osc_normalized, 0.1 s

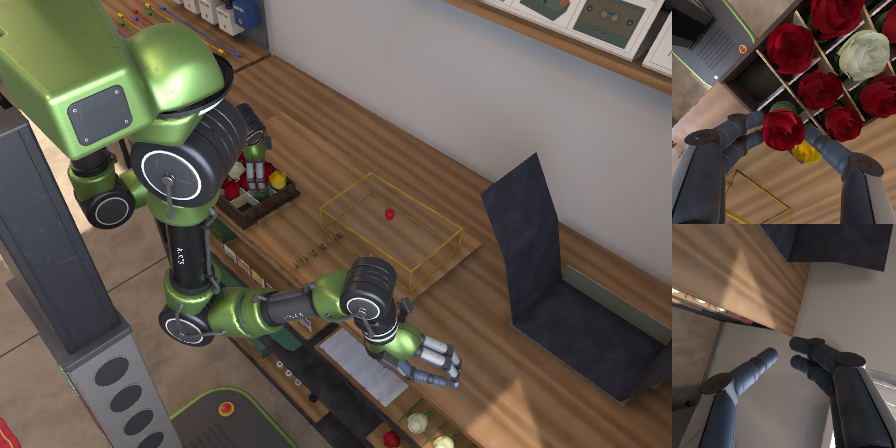R 280 -537 247, 42 -66 -62, 33 -52 79, 13, tips 0 -15 146, 12 14 146, -12 14 147. L 456 223 103, 0 0 -100, 71 71 0, 40, tips 0 28 145, 12 -29 147, -12 -28 146. Base. Camera -203 -835 1164, 46 53 -71, 74 -68 -3

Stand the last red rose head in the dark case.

[0.000, 0.000, 0.000, 0.000, 0.000, 0.000, 0.81, 0.000, 0.000, 0.000, 0.000, 0.000, 0.000, 0.000, 0.000, 0.000, -0.002, -0.001, -0.031, 0.000, 0.000, 0.000, 0.60, 0.000, 0.000, 0.000, 0.000, 0.000, 0.000, 0.000, 0.000, 0.000, 0.000, 0.000, 0.000]
